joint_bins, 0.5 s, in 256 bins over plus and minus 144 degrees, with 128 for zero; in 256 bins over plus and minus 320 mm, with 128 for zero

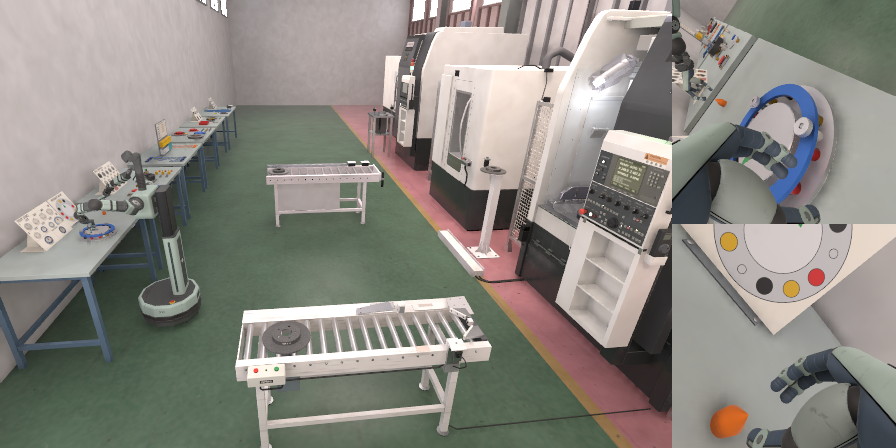R joints 124 43 10 70 8 -18 -45, 615 -456 939, 0 1 -100, 100 0 0, 35, tips 13 15 105, 20 63 105, 5 63 106, -8 34 56. L joints 131 52 39 112 30 -35 -111, 426 186 971, 0 0 -100, -1 100 0, 35, tips 12 -16 104, 20 -63 105, 5 -63 105, -8 -34 55. Torso joints 737. Base. Camera -1159 3189 2307, -11 -91 -41, -99 12 1

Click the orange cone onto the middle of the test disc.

123 128 129 126 126 130 128 130 128 127 128 128 129 128 128 129 128 128 128 128 128 128 128 128 128 128 128 110 128 128 128 128 128 128 128 128 128 128 128 128 128 128 128 128
